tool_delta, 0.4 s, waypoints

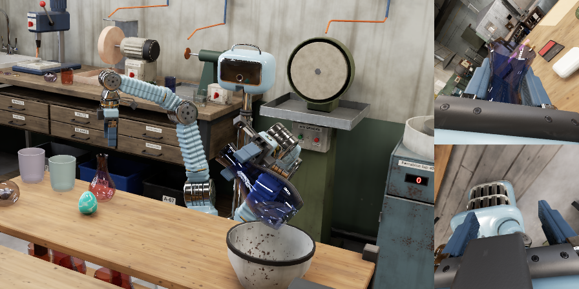R -364 595 1918, 0 100 0, -32 0 95, 94. L 61 383 1092, -53 2 -85, -42 86 28, 45. Camera 1530, 2 30 96, 100 -6 0

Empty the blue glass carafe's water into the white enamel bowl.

R500501500500500500500 L408475470509484519490
